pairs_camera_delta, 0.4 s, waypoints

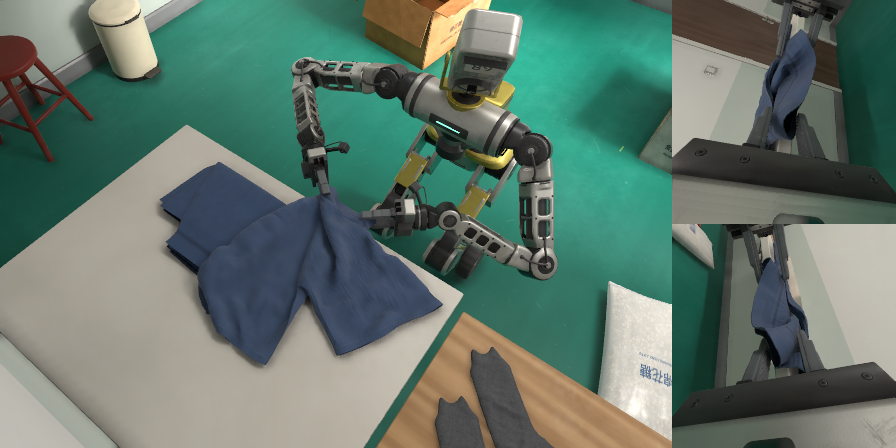R -27 -75 1322, 23 83 -51, -2 -52 -86, 35. L 77 -11 1282, -100 4 2, 4 50 87, 33. Base. Camera 1052, 2 -57 -82

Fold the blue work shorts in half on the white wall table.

R: position x=+0 y=+0 z=+0 grip=-3 | L: position x=+0 y=+0 z=+0 | base forward=+0 left=+0 turn_left=+0.0
